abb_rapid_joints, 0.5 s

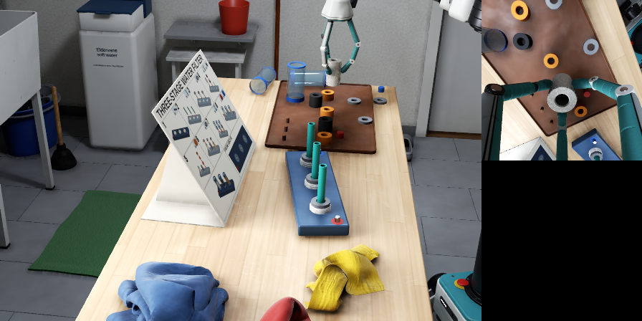R joints 108 74 -87 111 -82 103 116, 436 -332 988, 0 0 -100, -21 98 0, 34, tips 0 -23 199, 21 12 199, -20 12 199. Torso joints 281. Base. Camera 1021 1439 1642, -16 -88 -46, -98 18 0
MoveAbsJ [107.8,74.1,-86.9,110.7,-81.7,102.9,115.6], vmax, fine, tool0;
g_MoveTo 34.2;
Set_thumb [0.0,-22.9,199.2];
Set_index [20.6,12.3,199.4];
Set_middle [-20.2,12.4,199.3];
Set_torso [280.5];
Set_base [0.0,0.0,0.0];

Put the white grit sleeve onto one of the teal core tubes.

MoveAbsJ [108.2,52.0,-86.9,104.8,-79.1,100.6,132.0], vmax, fine, tool0;
g_MoveTo 19.5;
Set_thumb [0.0,-16.7,197.8];
Set_index [12.0,7.9,197.0];
Set_middle [-11.4,7.1,197.0];
Set_base [-0.1,-0.1,0.0];
